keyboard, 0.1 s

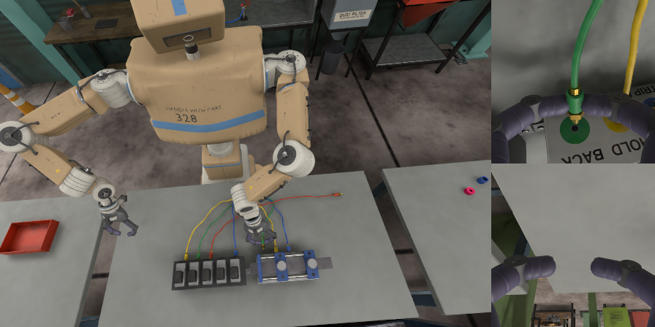R -523 860 195, -3 90 -44, 100 -1 -7, 28, tips 0 -22 130, 0 22 131. L 14 933 170, 22 89 -39, 98 -21 7, 7, tips 0 14 129, 0 -10 130. Base. Camera 963, -5 86 50, 100 6 0

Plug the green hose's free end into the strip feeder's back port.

R> x1 L> f1 s4 i1 x7
